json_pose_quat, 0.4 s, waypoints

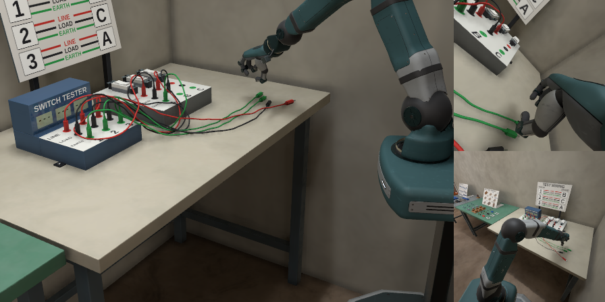R 507 -449 78, 8 -23 -97, 78 -60 21, 19, tips 17 23 106, 17 70 108, 7 44 74. Base. Camera 374 1338 667, 11 -90 -43, -99 -12 -1
{"arm": {"position": [0.507, -0.449, 0.078], "rotation": [0.123, 0.893, 0.432, -0.016], "gripper": 0.019, "thumb": [0.017, 0.023, 0.106], "index": [0.017, 0.070, 0.108], "middle": [0.007, 0.044, 0.074]}, "base": [0.000, 0.000, 0.000]}

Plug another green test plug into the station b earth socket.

{"arm": {"position": [0.461, -0.466, 0.034], "rotation": [0.110, 0.835, 0.522, -0.136], "thumb": [0.018, 0.023, 0.106], "index": [0.017, 0.071, 0.107]}}
